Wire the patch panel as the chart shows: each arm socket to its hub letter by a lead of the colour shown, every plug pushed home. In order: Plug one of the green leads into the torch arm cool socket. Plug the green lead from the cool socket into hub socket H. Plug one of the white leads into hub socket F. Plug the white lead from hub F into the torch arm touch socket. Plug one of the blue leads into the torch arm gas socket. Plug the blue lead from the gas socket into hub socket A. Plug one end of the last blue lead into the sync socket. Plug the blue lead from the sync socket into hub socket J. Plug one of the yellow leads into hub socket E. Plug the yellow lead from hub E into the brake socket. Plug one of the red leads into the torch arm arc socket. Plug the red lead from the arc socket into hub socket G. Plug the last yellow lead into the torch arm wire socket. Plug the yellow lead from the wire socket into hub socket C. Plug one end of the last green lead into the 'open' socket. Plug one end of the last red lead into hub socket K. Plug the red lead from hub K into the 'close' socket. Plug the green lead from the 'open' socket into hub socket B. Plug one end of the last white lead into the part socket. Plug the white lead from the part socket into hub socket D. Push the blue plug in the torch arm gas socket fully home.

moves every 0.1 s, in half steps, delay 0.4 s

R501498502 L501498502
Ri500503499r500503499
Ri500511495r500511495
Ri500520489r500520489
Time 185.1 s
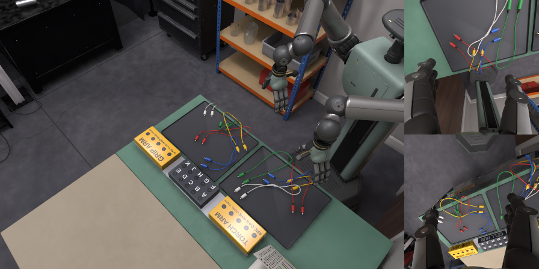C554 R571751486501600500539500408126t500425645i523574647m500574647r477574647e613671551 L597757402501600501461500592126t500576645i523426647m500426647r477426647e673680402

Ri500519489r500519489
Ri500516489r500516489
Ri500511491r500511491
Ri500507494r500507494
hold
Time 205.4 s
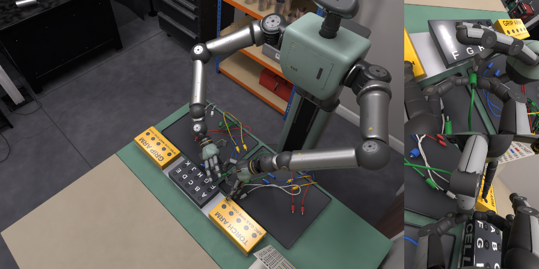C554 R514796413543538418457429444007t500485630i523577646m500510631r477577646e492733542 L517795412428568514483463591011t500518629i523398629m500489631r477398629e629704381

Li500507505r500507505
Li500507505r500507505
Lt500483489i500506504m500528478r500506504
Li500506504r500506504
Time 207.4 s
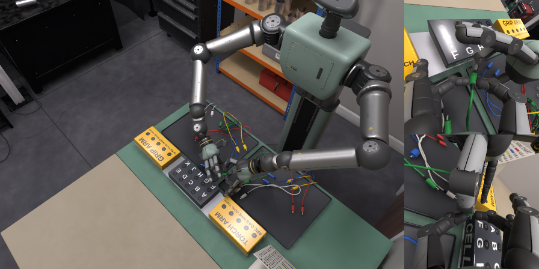C554 R514796413543538418457429444011t500483630i523577645m500512631r477577645e492733542 L517795413428568514483463591008t500515628i523415642m500490630r477415642e629704381

Ri500508493r500508493
Rt500501500i500509492r500509492
hold
hold
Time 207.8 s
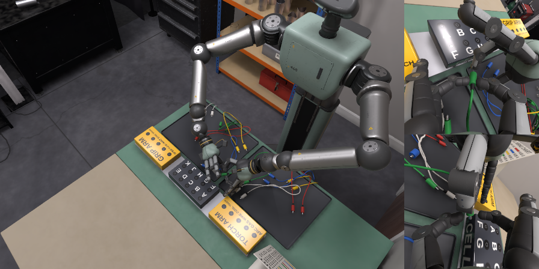C554 R514796413543538418457429444024t500478629i523595636m500519631r477595636e492733542 L517795413428568514483463591008t500515628i523415642m500490630r477415642e629704381

Ri500504496r500504496
R499496506
R493494513
R481490528 L508496502
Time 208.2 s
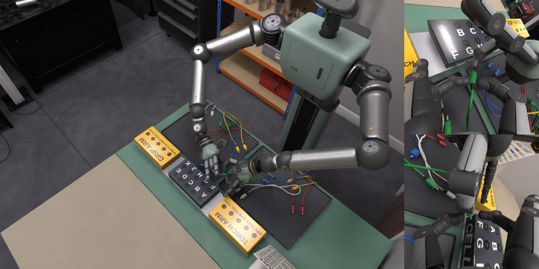C554 R514796413543538418457429444023t500479629i523600632m500519631r477600632e492733542 L517795412428568514483463591008t500515628i523415642m500490630r477415642e629704381

R469484544 L518488500
R471484542 L520484494507494496500
R487490521 L512486484521480489500
L507488473533464481500e498488501
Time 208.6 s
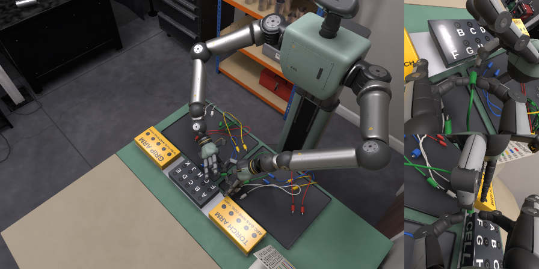C554 R512795416543538418457429444023t500479629i523599632m500520631r477599632e492732545 L517795412428568514483463591008t500515628i523415642m500490630r477415642e630704381

L503490462543454475500
L502490459547446474500
L503496460548442472500
L503498462544442471500
